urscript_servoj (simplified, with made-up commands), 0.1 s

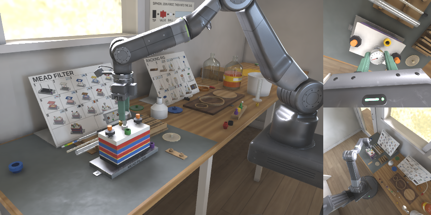R joints -48 50 60 0 70 -161, 523 417 179, 0 -1 -100, 49 -87 0, 36. Torso joints 445. Base. Camera -84 972 522, 58 -73 -36, -78 -63 3
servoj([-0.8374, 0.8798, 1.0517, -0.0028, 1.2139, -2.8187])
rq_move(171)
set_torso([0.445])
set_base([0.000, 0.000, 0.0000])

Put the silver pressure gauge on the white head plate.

servoj([-0.8372, 0.8857, 1.0563, -0.0032, 1.2034, -2.8187])
rq_move(200)
